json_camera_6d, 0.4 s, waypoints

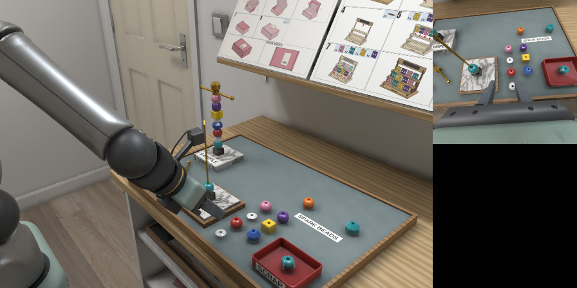R -12 124 742, 54 49 69, 62 33 -72, 42. Camera 525, -4 -90 -44
{"arm": {"position": [-0.012, 0.124, 0.742], "rotation": [0.577, -0.807, 0.125, 0.616, 0.329, -0.715], "gripper": 0.042}}

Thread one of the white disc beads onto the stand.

{"arm": {"position": [-0.002, 0.133, 0.727], "rotation": [0.576, -0.808, 0.126, 0.615, 0.327, -0.717], "gripper": 0.042}}
